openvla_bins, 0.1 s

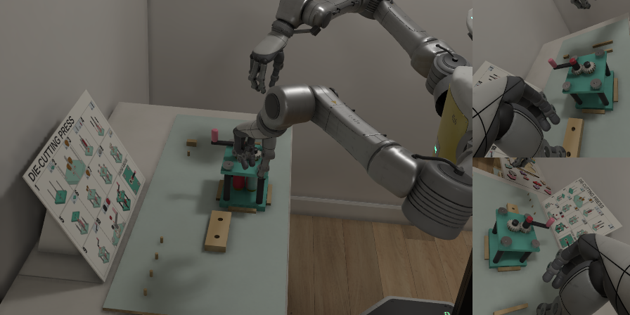R 86 -203 1761, -5 86 51, -72 32 -62, 29, tips 15 28 134, 26 74 135, 7 74 135, -11 44 71. L 41 21 1384, -5 86 51, 57 45 -69, 30, tips 15 -27 134, 26 -74 135, 7 -74 135, -11 -44 71. Base. Camera 958, 5 -86 -51

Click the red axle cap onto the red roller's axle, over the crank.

done
